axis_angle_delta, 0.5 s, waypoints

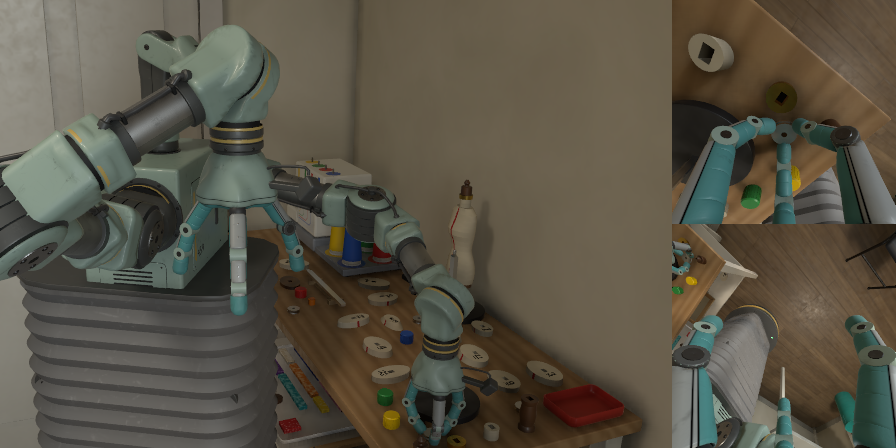R 278 -420 397, 0 0 -100, -71 -71 0, 142, tips 0 -82 147, 71 41 147, -71 41 147. L 533 -117 15, -1 0 -100, 9 -100 0, 24, tips 0 20 147, 17 -10 146, -18 -11 147. Base. Camera 483 -1160 696, -12 95 -29, 99 13 3

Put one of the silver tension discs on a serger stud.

right position: 0.0 0.0 0.0; rotation: -0.93 0.38 -0.02 0.1; index: 0.0 0.0 0.0
left position: -6.9 4.2 4.5; rotation: 0.01 -0.05 1.00 3.9; gripper: 0.9; thumb: 0.0 -0.6 -0.2; index: -0.7 0.4 -0.3; middle: 0.8 0.5 -0.4
base: 0.0 0.0 0.0
